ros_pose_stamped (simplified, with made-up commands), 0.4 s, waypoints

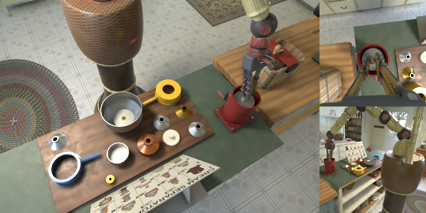R 812 68 197, 28 -14 -95, -43 -90 0, 17. Base. Camera 847 -585 907, -32 42 -85, 76 64 3
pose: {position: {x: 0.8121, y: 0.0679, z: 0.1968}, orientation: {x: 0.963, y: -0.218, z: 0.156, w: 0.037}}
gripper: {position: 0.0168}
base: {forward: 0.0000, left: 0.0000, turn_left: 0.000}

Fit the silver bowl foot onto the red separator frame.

pose: {position: {x: 0.8117, y: 0.0687, z: 0.1951}, orientation: {x: 0.963, y: -0.217, z: 0.155, w: 0.035}}
gripper: {position: 0.0440}
base: {forward: 0.0001, left: 0.0001, turn_left: 0.000}
